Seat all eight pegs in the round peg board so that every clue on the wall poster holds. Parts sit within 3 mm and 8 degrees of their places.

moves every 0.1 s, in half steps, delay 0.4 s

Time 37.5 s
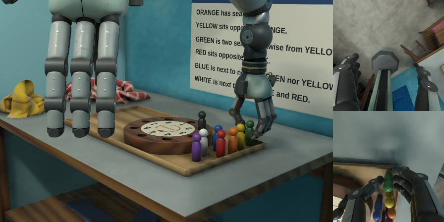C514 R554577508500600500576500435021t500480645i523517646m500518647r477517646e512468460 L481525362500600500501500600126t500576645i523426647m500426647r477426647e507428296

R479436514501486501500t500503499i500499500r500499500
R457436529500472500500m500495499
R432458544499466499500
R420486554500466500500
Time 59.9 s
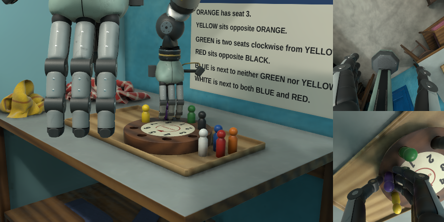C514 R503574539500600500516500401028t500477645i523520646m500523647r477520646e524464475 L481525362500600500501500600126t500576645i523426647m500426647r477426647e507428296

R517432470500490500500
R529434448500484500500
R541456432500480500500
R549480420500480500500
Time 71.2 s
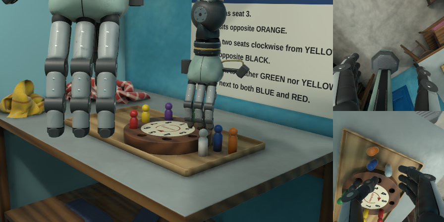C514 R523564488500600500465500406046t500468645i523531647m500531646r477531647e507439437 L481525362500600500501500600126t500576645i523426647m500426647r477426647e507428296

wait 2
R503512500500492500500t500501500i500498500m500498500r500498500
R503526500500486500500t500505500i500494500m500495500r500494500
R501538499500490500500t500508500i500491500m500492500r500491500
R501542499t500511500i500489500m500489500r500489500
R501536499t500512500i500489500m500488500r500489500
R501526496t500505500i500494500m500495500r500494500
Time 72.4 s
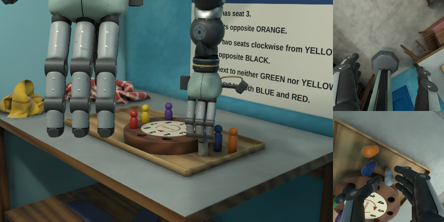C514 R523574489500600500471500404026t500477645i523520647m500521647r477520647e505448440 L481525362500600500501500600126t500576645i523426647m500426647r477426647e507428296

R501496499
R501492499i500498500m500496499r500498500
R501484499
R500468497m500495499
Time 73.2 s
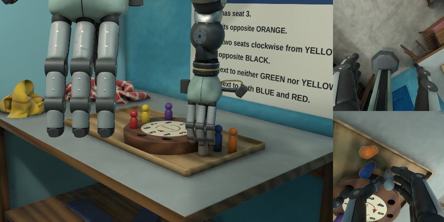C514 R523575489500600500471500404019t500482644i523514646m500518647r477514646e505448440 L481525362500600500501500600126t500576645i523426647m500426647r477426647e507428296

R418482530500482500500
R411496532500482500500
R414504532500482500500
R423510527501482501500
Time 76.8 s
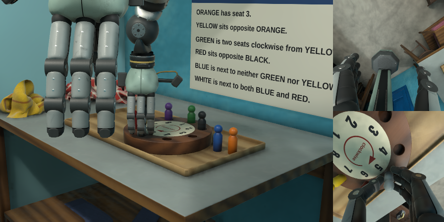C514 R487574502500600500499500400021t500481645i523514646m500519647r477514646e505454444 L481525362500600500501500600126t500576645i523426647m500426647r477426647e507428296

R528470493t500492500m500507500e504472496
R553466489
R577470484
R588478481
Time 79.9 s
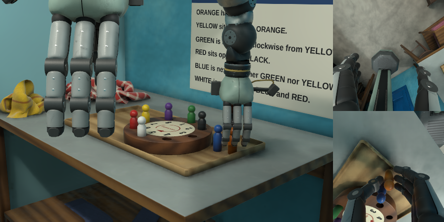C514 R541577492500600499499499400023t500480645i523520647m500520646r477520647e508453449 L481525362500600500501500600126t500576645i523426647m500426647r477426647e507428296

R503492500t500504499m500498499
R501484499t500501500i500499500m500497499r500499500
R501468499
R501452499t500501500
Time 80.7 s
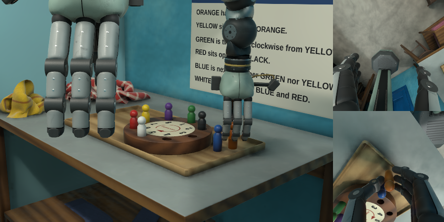C514 R541572492500600500499500400019t500482644i523517646m500519646r477517646e508451448 L481525362500600500501500600126t500576645i523426647m500426647r477426647e507428296

R432486527m500496499
R426516527
R434534524
R448540518
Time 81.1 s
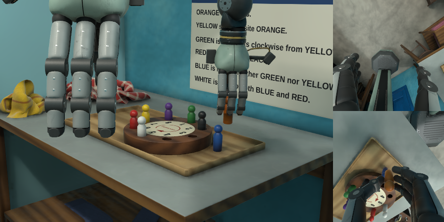C514 R536557494500600500499500400019t500482644i523517646m500519646r477517646e508440443 L481525362500600500501500600126t500576645i523426647m500426647r477426647e507428296

R469536510
R489526503
R497512500
hold
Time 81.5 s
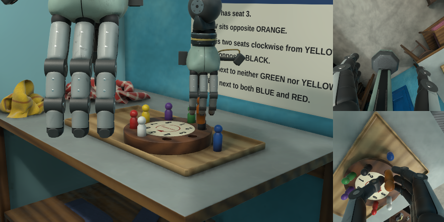C514 R521562500501600499499499400019t500482644i523516646m500519646r477516646e508442442 L481525363500600500501500600126t500576645i523426647m500426647r477426647e507428296

hold
hold
hold
hold
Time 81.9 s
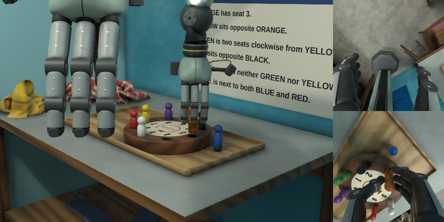C514 R518567501500600500499500400019t500482644i523516646m500519646r477516646e507447444 L481525362500600500501500600126t500576645i523426647m500426647r477426647e507428296

hold
R503506497
R501516499
R501516499
R501512499
R501514499
R503516500
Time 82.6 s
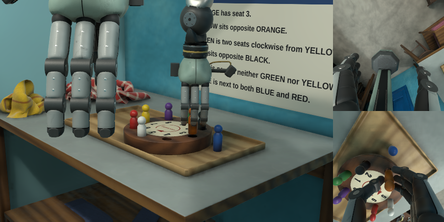C514 R518568501500600500499500400019t500482644i523516646m500519646r477516646e507447444 L481525362500600500501500600126t500576645i523426647m500426647r477426647e507428296

R503514500
R503510500
R501504499
hold
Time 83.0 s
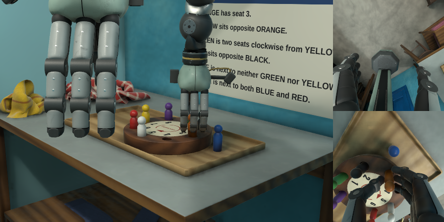C514 R518572501500600500499500400019t500482644i523516646m500519646r477516646e507450445 L481525362500600500501500600126t500576645i523426647m500426647r477426647e507428296

hold
R501500499t500502500m500497500
Rt500501500m500499500
R501500499t500499500m500501500
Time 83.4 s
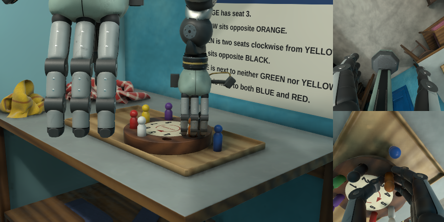C514 R518574501500600500499500400019t500483644i523516646m500519646r477516646e506452446 L481525362500600500501500600126t500576645i523426647m500426647r477426647e507428296

Ri500501500r500501500
Rt500498500i500502500m500501500r500502500
Rm500501500
Rt500497500i500504500m500503500r500504500
Rt500493500i500508500m500507500r500508500
Rt500489501i500511501m500510500r500511501
R504482498t500489501i500511501m500509500r500511501
R507464495m500505500
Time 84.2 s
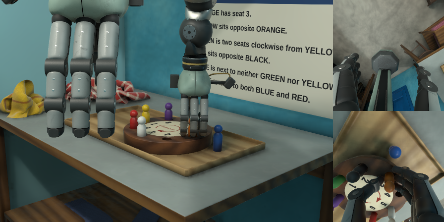C514 R518574501500600500499500400022t500481644i523517646m500521647r477517646e506453446 L481525362500600500501500600126t500576645i523426647m500426647r477426647e507428296

R522450491t500495500
R542446487e507460490
R553462484e505472494
R559486483t500499500e503492503
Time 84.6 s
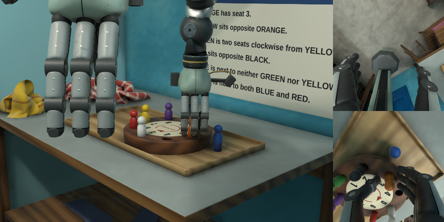C514 R518572501500600500499500400041t500471645i523528647m500530647r477528647e506452446 L481525362500600500501500600126t500576645i523426647m500426647r477426647e507428296

R550500487e500502506
R534504490e500506506
R517502494e499504501
R507500495e499500499
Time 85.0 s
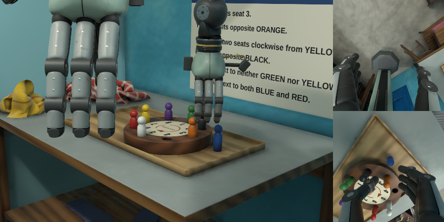C514 R527563498500600500499500400045t500468645i523530647m500531647r477530647e508444444 L481525362500600500501500600126t500576645i523426647m500426647r477426647e507428296

hold
hold
hold
R503498500
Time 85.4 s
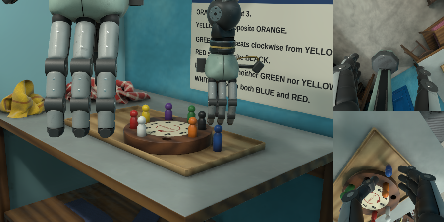C514 R533564497500600500499500400045t500468645i523530647m500531647r477530647e508445445 L481525362500600500501500600126t500576645i523426647m500426647r477426647e507428296

hold
hold
hold
R501514499t500504500i500496500m500496500r500496500
R501530501t500507500i500493500m500493500r500493500
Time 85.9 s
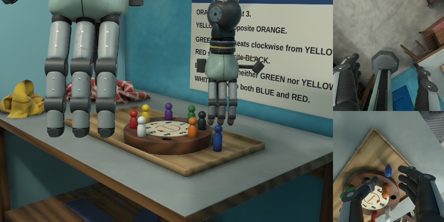C514 R533564497500600500499500400045t500468645i523530647m500531647r477530647e508445445 L481525362500600500501500600126t500576645i523426647m500426647r477426647e507428296

R501544501t500510500i500489500m500490500r500489500
R501550499t500512500i500488500m500488500r500488500
R501538499t500502500i500499500m500499500r500499500
R501522499501500501500t500506498i500497499m500497499r500497499
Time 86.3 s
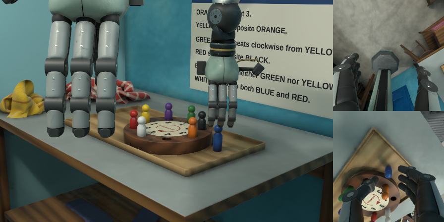C514 R533567497500600500499500400043t500469645i523529647m500529647r477529647e508446446 L481525362500600500501500600126t500576645i523426647m500426647r477426647e507428296

R501508499t500502500i500497500m500498500r500497500
Rt500501500i500499500m500499500r500499500
Rt500503500i500499500m500498500r500499500
Rt500500501i500499500r500499500
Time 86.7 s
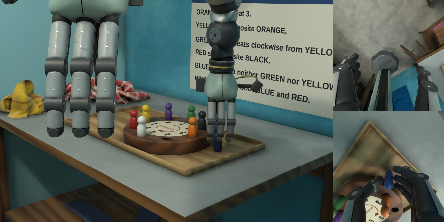C514 R533576497500600499499499400025t500478645i523520647m500520647r477520647e507453449 L481525363500600500501500600126t500576645i523426647m500426647r477426647e507428296

Rt500501500i500499500m500499500r500499500
R501496499t500503499i500498499m500498499r500498499
R503490497t500505498i500497499m500497499r500497499
R501476499
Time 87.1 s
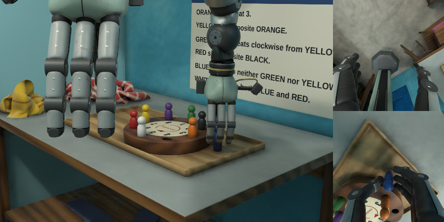C514 R533577497500600500499500400021t500480645i523518647m500519647r477518647e507454449 L481525362500600500501500600126t500576645i523426647m500426647r477426647e507428296

R499456499
R490436496m500497499
R476418494m500496499
R454420493t500502500
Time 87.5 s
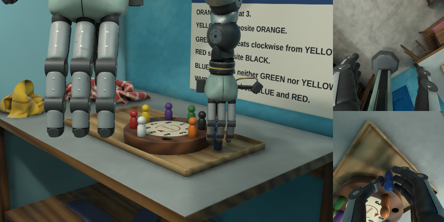C514 R533575497500600500499500400019t500482644i523516646m500518646r477516646e507453449 L481525362500600500501500600126t500576645i523426647m500426647r477426647e507428296

R432436492
R416466494
R406496493
R418526492t500503499i500499500r500499500
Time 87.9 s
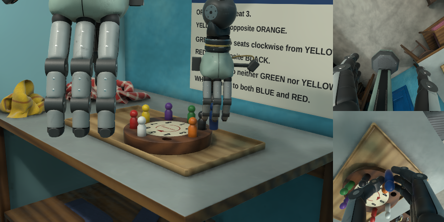C514 R529561497499600500499500400019t500482644i523515646m500519646r477515646e508444443 L481525362500600500501500600126t500576645i523426647m500426647r477426647e507428296

R436546493
R460550496
R481540497
R496524496e498516509
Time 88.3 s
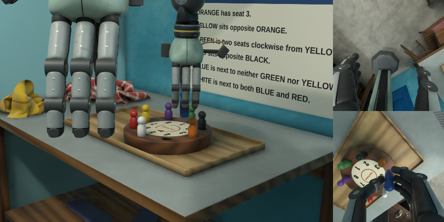C514 R512555496500600500499500400019t500482644i523515646m500518646r477515646e507439435 L481525362500600500501500600126t500576645i523426647m500426647r477426647e507428296

hold
hold
hold
hold
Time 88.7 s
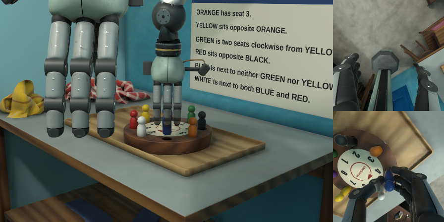C514 R502566495500600500499500400019t500482644i523514646m500519646r477514646e504446436 L481525363500600500501500600126t500576645i523426647m500426647r477426647e507428296

hold
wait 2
R504506498
R504514498
R503514500
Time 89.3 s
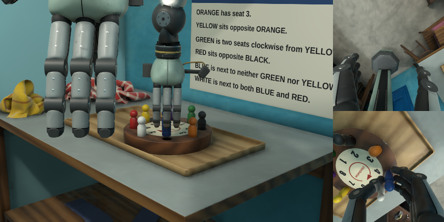C514 R502567495500600500499500400019t500482644i523514646m500519646r477514646e504446437 L481525362500600500501500600126t500576645i523426647m500426647r477426647e507428296

R501512499
R501514499
R501516499
R503512500
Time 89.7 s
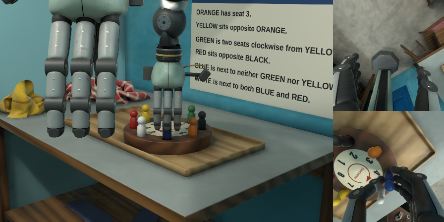C514 R502569495500600500499500400019t500482644i523514646m500519646r477514646e504448437 L481525362500600500501500600126t500576645i523426647m500426647r477426647e507428296

R503508500
R501504499m500495499
hold
hold
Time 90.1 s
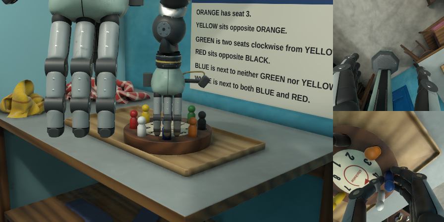C514 R502573495500600500499500400019t500482644i523514646m500519646r477514646e504450438 L481525362500600500501500600126t500576645i523426647m500426647r477426647e507428296

R501500499t500502499m500497499
Rt500501500m500499500
R501500499t500499500m500501500
Ri500501500r500501500
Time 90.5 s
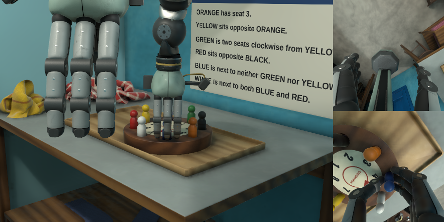C514 R502574495500600500499500400018t500483644i523514646m500518647r477514646e504451439 L481525362500600500501500600126t500576645i523426647m500426647r477426647e507428296

Rt500498500i500502500m500501500r500502500
Rm500501500
Rt500497500i500504500m500503500r500504500
Rt500493500i500508500m500506499r500508500
Rt500490501i500512501m500509500r500512501
R503486497t500489501i500512501m500510500r500512501
R503464497t500491500m500506500
R503436497i500505500m500503500r500505500
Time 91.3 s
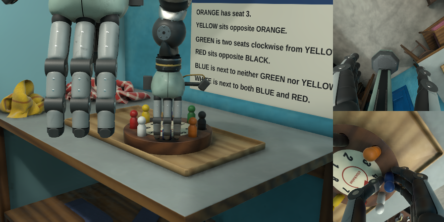C514 R502574496500600500499500400023t500480644i523516646m500521647r477516646e504452439 L481525362500600500501500600126t500576645i523426647m500426647r477426647e507428296

R507414495
R516408485
R527414473i500501500r500501500
R538430462
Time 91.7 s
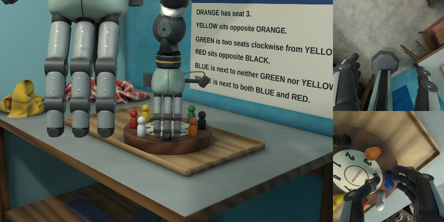C514 R502571495500600500499500400042t500470645i523528647m500530647r477528647e504449438 L481525362500600500501500600126t500576645i523426647m500426647r477426647e507428296

R545450454
R542468457
R533482467e506482476
R520490481e505488486
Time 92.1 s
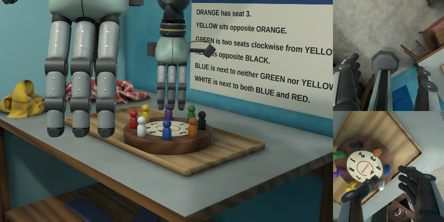C514 R505552492499600500499500400046t500467645i523530647m500531646r477530646e506436431 L481525362500600500501500600126t500576645i523426647m500426647r477426647e507428296

Re500500494
R503498497
hold
hold
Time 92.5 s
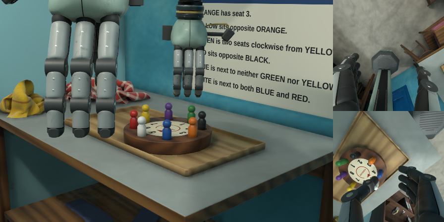C514 R513545484499600500499500400046t500467645i523531647m500531646r477531647e508429422 L481525362500600500501500600126t500576645i523426647m500426647r477426647e507428296

hold
hold
hold
hold
